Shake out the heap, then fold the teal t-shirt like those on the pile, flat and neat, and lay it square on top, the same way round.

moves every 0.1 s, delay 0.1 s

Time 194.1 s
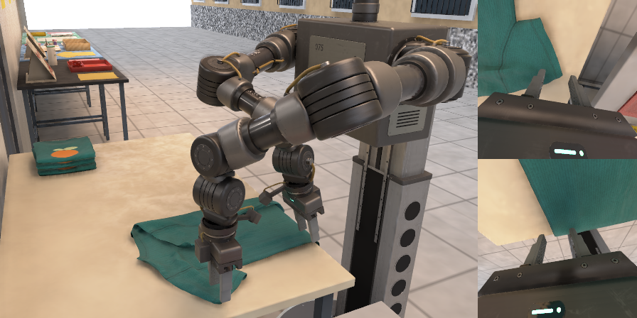C521 R546641480525596512458500591046e488552512 L492642426500600500542500409046e537538402

R500512500 L500512498
R500508500 L500508499
hold
R500502500500500500474 L501501500500500500474
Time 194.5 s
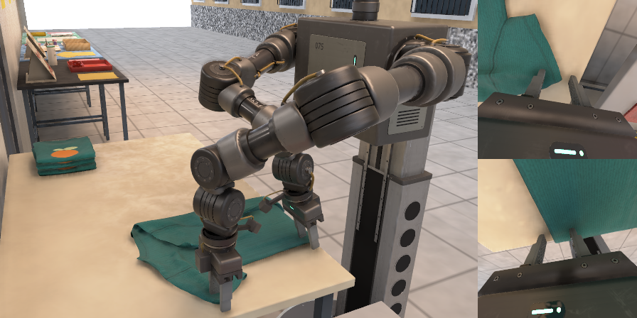C521 R546645480525596512458500591046e489554512 L492646425500600500542500409046e536539403

hold
hold
hold
hold
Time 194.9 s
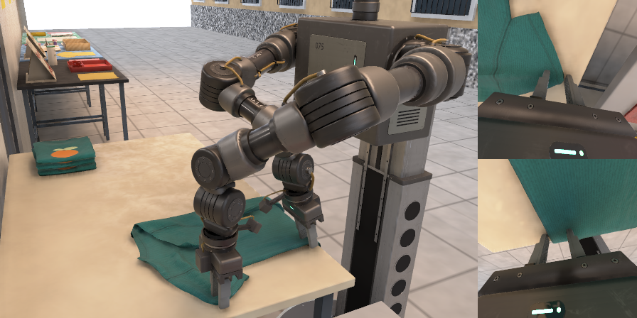C521 R546645480525596512458500591022e489554512 L492646425500600500542500409020e536539403

R500501499500500500497 L500501499499500500497
hold
hold
hold
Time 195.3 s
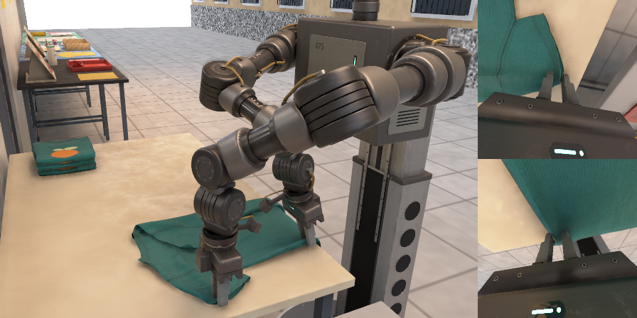C521 R546645480525596512458499591018e489554512 L492646425500600500542500409017e536539403

R500501500499500500491 L500501499500500500491
R500501500499500500491 L500501499500500500491
R500501500500500500495 L500501499500500500495
hold
